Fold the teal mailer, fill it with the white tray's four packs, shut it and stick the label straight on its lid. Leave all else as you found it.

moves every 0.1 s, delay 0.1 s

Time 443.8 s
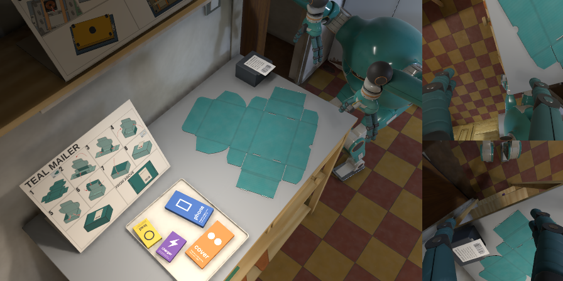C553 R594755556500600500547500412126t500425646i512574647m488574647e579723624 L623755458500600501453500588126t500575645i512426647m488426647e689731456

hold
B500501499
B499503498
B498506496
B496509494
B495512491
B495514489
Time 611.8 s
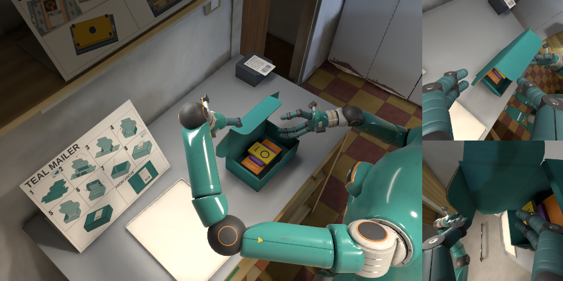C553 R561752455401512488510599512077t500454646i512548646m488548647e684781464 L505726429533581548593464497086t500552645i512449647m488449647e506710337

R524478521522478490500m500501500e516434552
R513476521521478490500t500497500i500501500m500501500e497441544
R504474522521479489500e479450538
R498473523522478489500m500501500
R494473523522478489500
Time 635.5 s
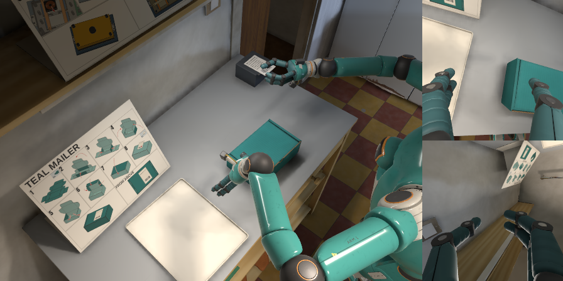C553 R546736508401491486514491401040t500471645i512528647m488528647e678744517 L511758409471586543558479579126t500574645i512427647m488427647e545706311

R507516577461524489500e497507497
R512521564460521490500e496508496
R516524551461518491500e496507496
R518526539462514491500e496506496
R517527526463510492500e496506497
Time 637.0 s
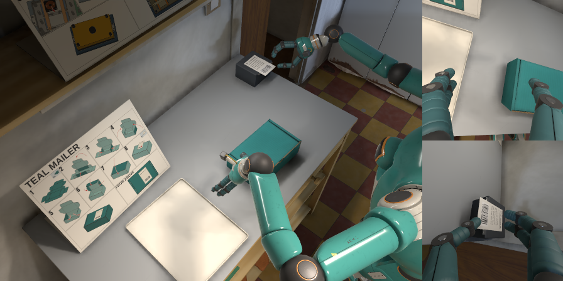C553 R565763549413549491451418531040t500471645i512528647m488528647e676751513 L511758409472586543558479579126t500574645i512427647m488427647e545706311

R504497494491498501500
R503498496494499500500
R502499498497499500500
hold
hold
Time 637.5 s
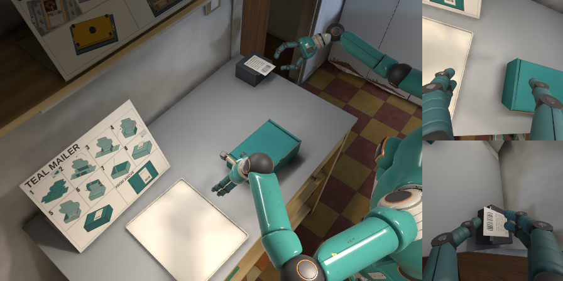C553 R567761546413546481451424542040t500471645i512528647m488528647e676751513 L511758409471586543558479579126t500574645i512427647m488427647e545706311

hold
hold
R499510503t500501500m500499500 L503500502
R499520505t500505499i500496499m500496499 L505501503
R498523506500501500500t500503500i500497500m500496500
R497520508t500505500i500495500m500495500 L501500501
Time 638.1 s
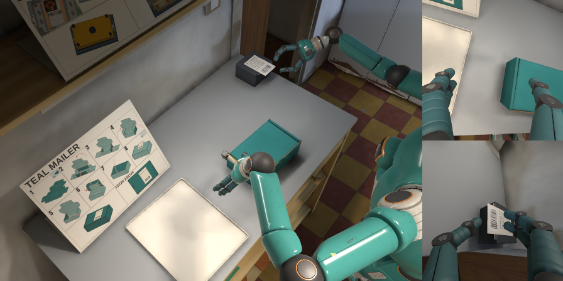C553 R567767548413545481451424542036t500473645i512526646m488526646e675752512 L513758410471586543558480579126t500574645i512427647m488427647e544706312

R492514511i500496500
R487508512t500505499i500496499m500496499
R485503513t500501500i500498500m500498500
R487501512t500505499i500497499m500496499 L500500500
R492498507t500502501i500498501m500498501
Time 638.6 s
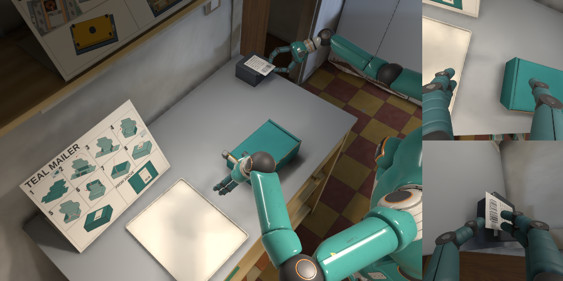C553 R561772554413545481451423542026t500478645i512521646m488521646e665749511 L513758410471586543558480579126t500574645i512427647m488427647e544706312

R498497502t500503500i500498500m500498500
R501497500t500509497i500493498m500493498
R501497499t500504500i500496500m500495500
R501498499t500503501i500497501
R501498499t500500502i500498501m500498501
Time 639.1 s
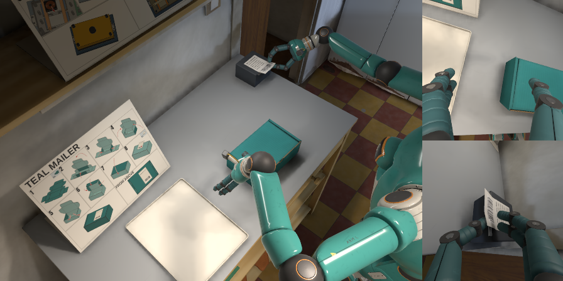C553 R560771555413546482451423542013t500485644i512516645m488515646e662746511 L513758410471586543558479579126t500574645i512427647m488427647e544706312

Rt500501501i500497501m500497501
Rt500504499i500497499m500497499
Rt500501500i500498500m500499500
Rt500505500i500495500m500495500
hold
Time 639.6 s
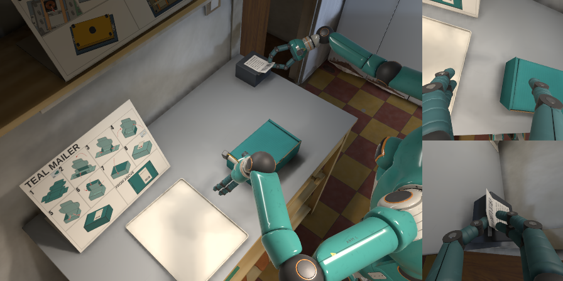C553 R560771554413546482451423542009t500487645i512513646m488512646e663747511 L513758410471586543558479579126t500574645i512427647m488427647e544706312

Rt500504500i500496500
Rt500505500i500495500m500495500
Ri500495500m500495500
Ri500495500m500498500
R500500500t500507496i500495497m500494497
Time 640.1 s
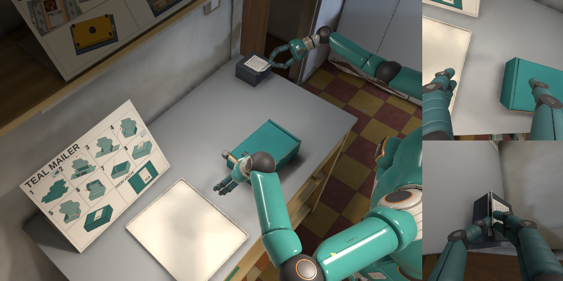C553 R560771554413546482451423542000t500492646i512507647m488507647e663747511 L513758410471586543558479579126t500574645i512427647m488427647e544706312

Rt500515492i500490495m500489494
Rt500520488i500486492m500484491
hold
Rt500519489i500485492m500484492
Ri500485493
hold
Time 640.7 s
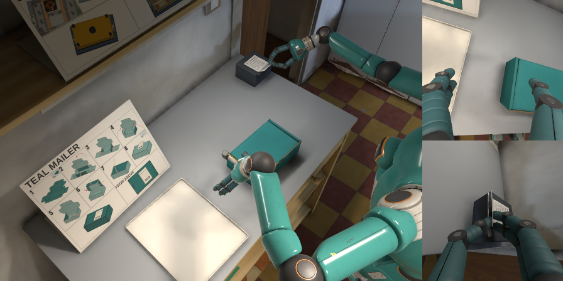C553 R560771554413546482451423542000t500494645i512506646m488506646e663747511 L513758410471586543558479579126t500574645i512427647m488427647e544706312

hold
Rt500510496i500492497m500492497
Rt500499500i500499500m500499500
Rt500498500i500501500m500501500
Rt500497500i500503500m500503500
Rt500497500i500504500m500504500
Rt500492500i500509500m500508500
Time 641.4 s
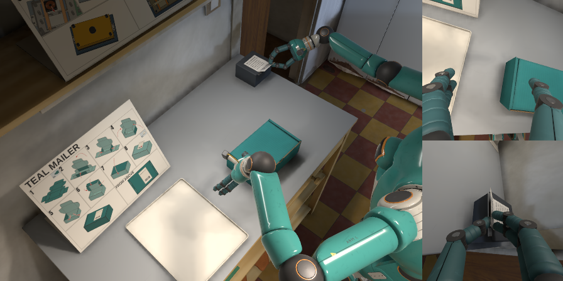C553 R560771554413546482451423542000t500491645i512508646m488508647e663747511 L513758410471586543558479579126t500574645i512427647m488427647e544706312

Rt500489500i500509500m500509500
Rt500488500
Rt500491500
Rt500494500i500502500m500502500
R501500501t500503500i500498500m500498500
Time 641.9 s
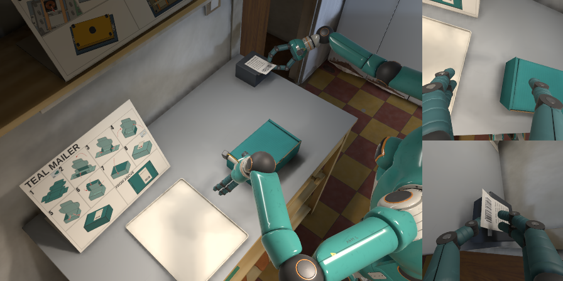C553 R560771554413546482451423542022t500478645i512517646m488517647e663747511 L513758410471586543558479579126t500574645i512427647m488427647e544706312

R501502503t500509498i500495499m500494499
R501502503t500515496i500491497m500490497
R501500503t500520492i500487495m500487495
R501499503t500515494i500491496m500491496
Rt500511495i500493497m500493497
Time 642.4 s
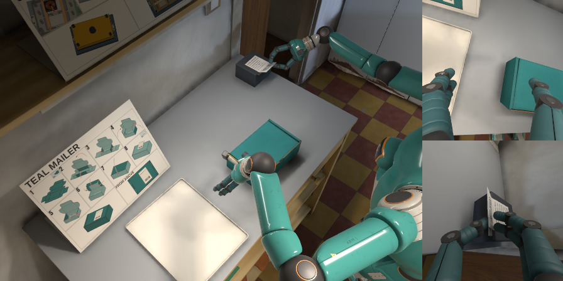C553 R561771555413546482451423542000t500492641i512507643m488507643e663746511 L513758409471586543558479579126t500574645i512427647m488427647e544706312

R501499500t500503500i500497500m500496500
Rt500505499i500495499m500495499
Rt500507497i500493498m500493497
Rt500509496m500493496
Rt500511495i500491496m500490496
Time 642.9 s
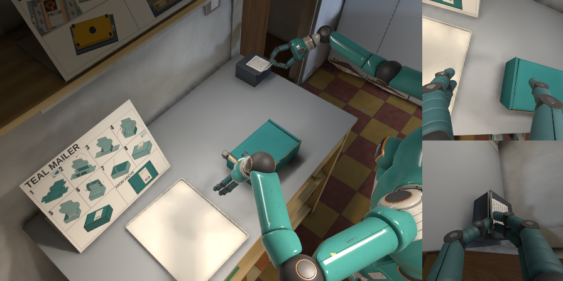C553 R561771555413546482451423542000t500493642i512506644m488506644e663746511 L513758410471586543558479579126t500574645i512427647m488427647e544706312

hold
Rt500511495i500490496
Rt500512494i500489496m500489495
Rt500509496i500492497m500492497
Rt500503499i500497499m500497499
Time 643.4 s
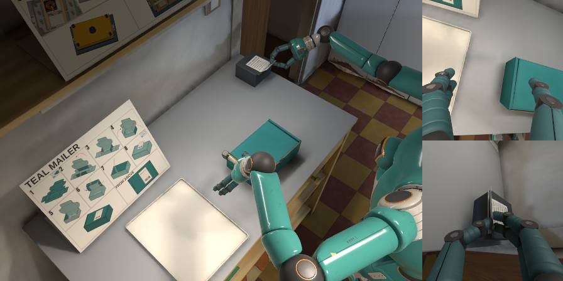C553 R561770555413546482451423542000t500493642i512506644m488506644e663746511 L513758410471586543558479579126t500574645i512427647m488427647e544706312

Rt500499500i500501500m500501500
Rt500498500i500503500m500502500
Rt500497500i500504500m500504500
Rt500496500i500504500m500504500
Rt500496500
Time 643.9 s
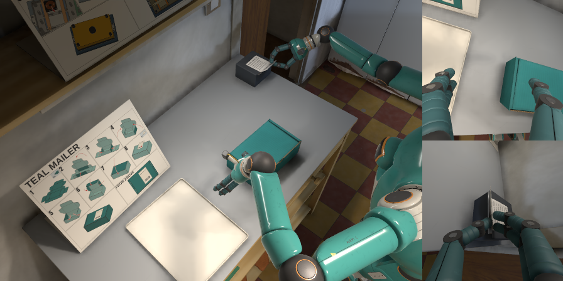C553 R561771555413546482451423542000t500491642i512509644m488508644e663746511 L513758410471586543558479579126t500574645i512427647m488427647e544706312

Rt500496500i500502500m500502500
hold
Rt500498501
Rt500500501i500499500m500499500
R501501502
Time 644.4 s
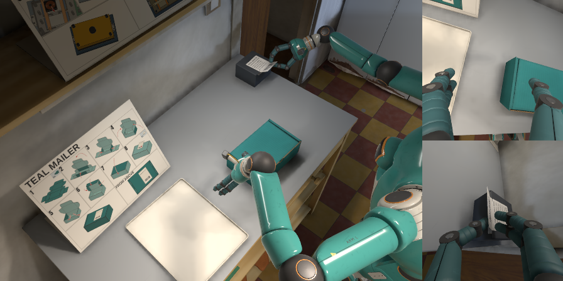C553 R561771555413546482451423542007t500487642i512511644m488511644e663746511 L513758410471586543558479579126t500574645i512427647m488427647e544706312

R501502503t500493503i500504502m500504502
R501502503t500497502i500502501m500502501
R501501502t500501500i500499500m500499500
Rt500510496i500492497m500492497
R500500501t500517493i500487495m500487495
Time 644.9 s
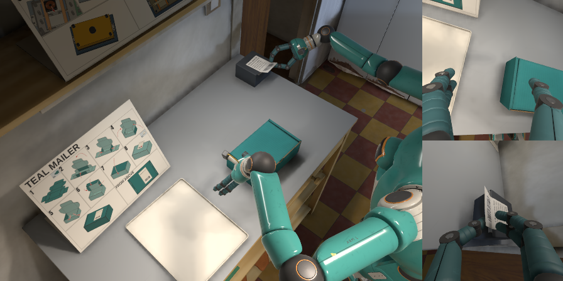C553 R562771556413546482451423542009t500485644i512512645m488511645e663746512 L513758410471586543558479579126t500574645i512427647m488427647e544706312

Rt500512495i500491497m500491497
Rt500510495i500492497m500492497
Rt500511495i500492497m500491496
Rt500512495i500491497m500490496
hold
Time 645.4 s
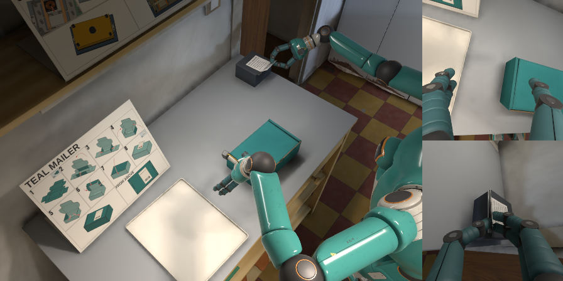C553 R561771556413546482451423542000t500493641i512506643m488506644e663746512 L513758410471586543558479579126t500574645i512427647m488427647e544706312

R502500501i500490496m500489496
Rt500512494i500489495
R502499501t500513494m500488495 L500500503
R506494499i500489495 L502502516
R510489498 L504505529
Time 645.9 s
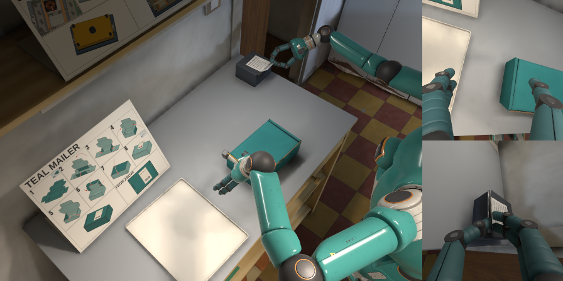C553 R562770556413546482451423542000t500493642i512506644m488505645e663746512 L513758411471586543558479579126t500574645i512427647m488427647e544707312

R513485497t500514493i500488495m500487494 L504506536
R512482496 L504505534
R511478496 L502503520
R508472495 L501501506
R500465494 L500500500
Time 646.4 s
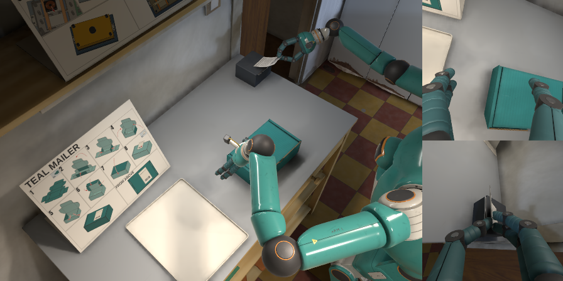C553 R568760554413546482451423542000t500493643i512505645m488505645e672748514 L514761426472586543558479579126t500574645i512427647m488427647e538716327

R492464492
R490477480
R491494466500501500500
R492501460e514515496
R493500459
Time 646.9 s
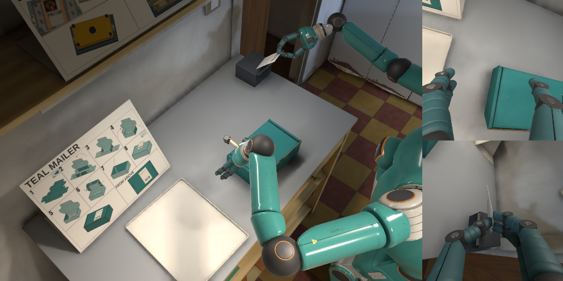C553 R564748542413546483451423542000t500493643i512505645m488505645e674746515 L514761426471586543558479579126t500574645i512427647m488427647e537716327

R493500460
R492502460500501500500 L500501500
R492501459
R492501459
R493501459
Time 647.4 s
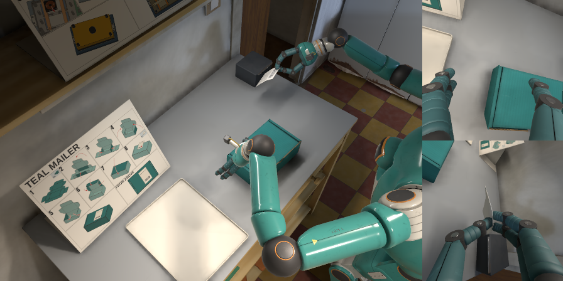C553 R560748520412546484452423543000t500493643i512505645m488505645e677752513 L514761426471586543558479579126t500574645i512427647m488427647e538716327

R493501460
R492500460499501500500
R492501460
R492501459
R492500459i500487494
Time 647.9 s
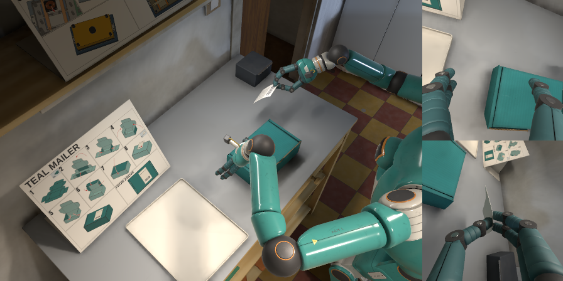C553 R556749497412546485453424544000t500493643i512505645m488505645e674757509 L514761426471586543558479579126t500574645i512427647m488427647e538716327

R492500460500501500500
R493501460
R493501460
R492501460
R492501459500501500500
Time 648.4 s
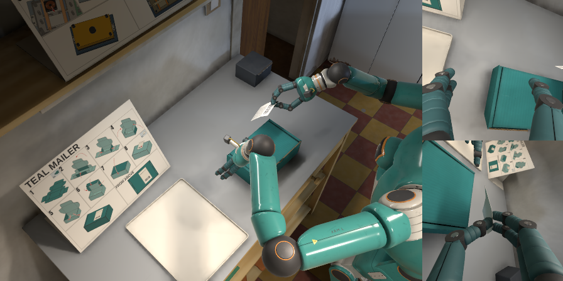C553 R552749475412545485453424544000t500493643i512505645m488505645e665762503 L514761426471586543558480579126t500574645i512427647m488427647e538716327

R492501459
R492500460
R493500463
R496500477
hold
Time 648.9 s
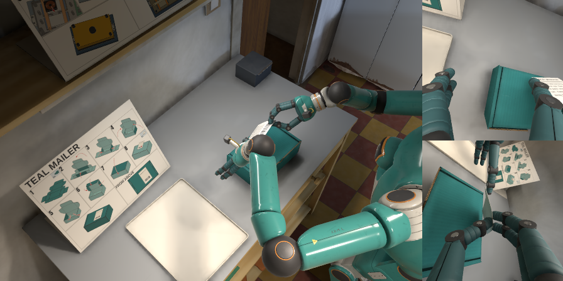C553 R549749453412545486453424545000t500493643i512505645m488505645e654766493 L514761426471586543558480579126t500574645i512427647m488427647e538716327

hold
hold
hold
R500501500
R500501500500501500500
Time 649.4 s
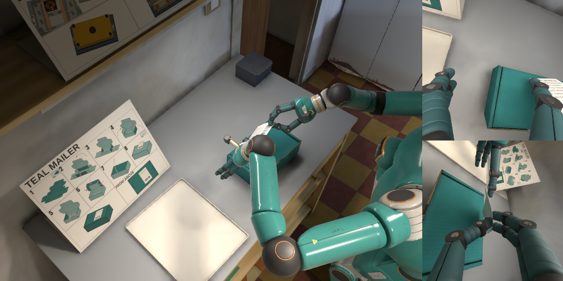C553 R548749453412545486453424545000t500493643i512505645m488505645e653766492 L514761426471586543558479579126t500574645i512427647m488427647e538716327

R500501500 L499500499
R500501500
hold
hold
hold
R500502501494505500500 L503506503
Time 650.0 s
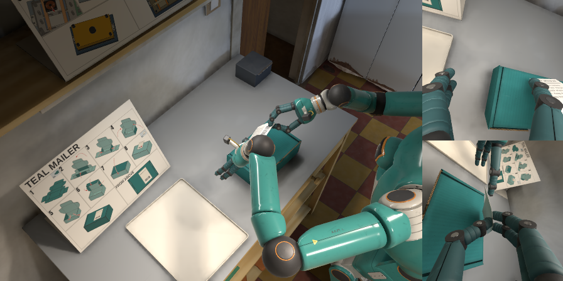C553 R549750453412545487454424545000t500493643i512505645m488505645e653766491 L514761425471586543558479579126t500574645i512427647m488427647e538716326

R501504502488510500500 L506512505
R503507500487511499500 L506515506
R505508498488510500500 L506513506
R507511495492507501500 L504508504
R509514493
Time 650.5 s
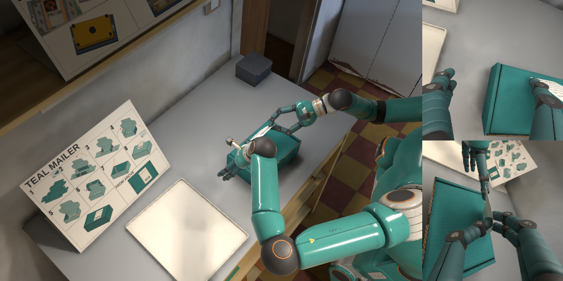C553 R550752453411544492462434564000t500493643i512505645m488505645e654773484 L516766428471586543558480579126t500574645i512427647m488427647e537720329

R509516491500501501500
R509516491501500502500
R509516491502500501500
R508516492502500501500
R507517492502500502500
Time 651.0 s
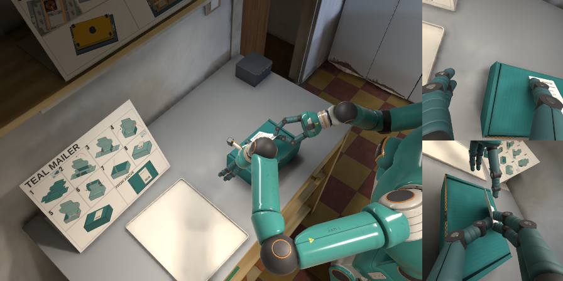C553 R555761449409542494465434566000t500493643i512505645m488505645e662780479 L517767428471586543558479579126t500574645i512427647m488427647e537720329

R507516493
R505510496
hold
hold
hold
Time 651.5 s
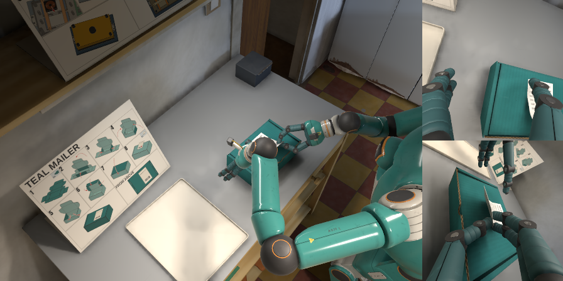C553 R557767446409540495466432565000t500493643i512505645m488505645e667784477 L517767428471586543558479579126t500574645i512427647m488427647e537720329

hold
R500499500
hold
R500499501
hold
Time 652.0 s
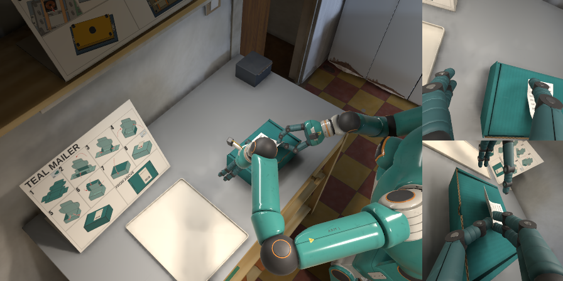C553 R557767446409541495466432565000t500493643i512505645m488505645e667784477 L517767428471586543558479579126t500574645i512427647m488427647e537720329

hold
R500500500
R500500499500501500500 L505501505
R499500498500502500500 L513503514
R499500498500502500500 L518506519
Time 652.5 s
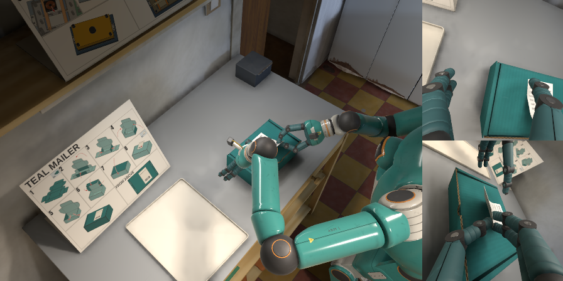C553 R557766446409540496467432565000t500493643i512505645m488505645e667784476 L517767429471586543558479579126t500574645i512427647m488427647e537720330

L519507520
L515510515
L508514508
L502516502
L500517500
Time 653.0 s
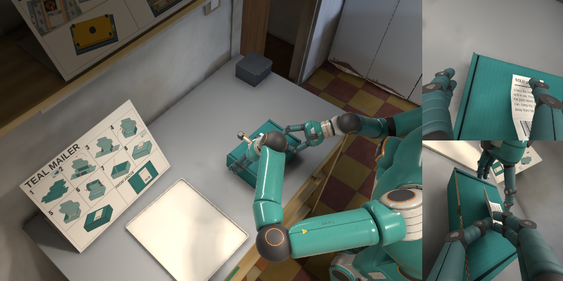C553 R557766446409540497468432566000t500493643i512505645m488505645e666784475 L525772438471586543558480579126t500574645i512427647m488427647e536726338

L500513500
L500508499
hold
Lt500497502
Lt500496502
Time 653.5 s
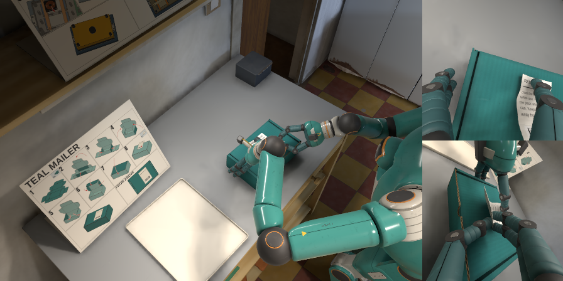C553 R557766446409540497468432566000t500493643i512505645m488505645e666784475 L525776438472585545557478579126t500577644i512427647m488427647e536729337

Lt500495503
L501505500
Rt500517491i500484492m500485493 Lt500494503
Rt500518490i500484491m500484492 L500507499
L500508499t500494502
